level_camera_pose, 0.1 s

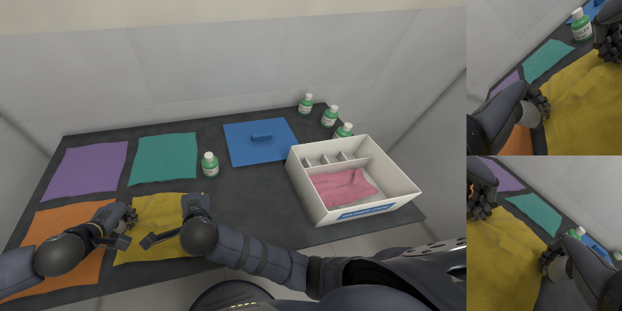R -128 570 239, -9 99 11, -25 -13 96, 0, tips 16 44 122, 21 57 125, 4 57 124, -12 54 122, -28 55 109. L -307 574 215, 4 99 12, 5 12 -99, 0, tips 16 -41 122, 21 -55 125, 4 -54 124, -12 -51 122, -28 -54 109. Base. Head -15 50. Camera 606, 0 77 64, 100 0 0
R468643310491599511475487596000t500500500i500500500m500500500r500500500l500500500 L423643304504599512505512401000t500500500i500500500m500500500r500500500l500500500 B500500500 E500500

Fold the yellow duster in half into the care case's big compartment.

R468639310491599511475487596000t501505498i500496498r500501500 L423640304t501494498i499505499m500499500
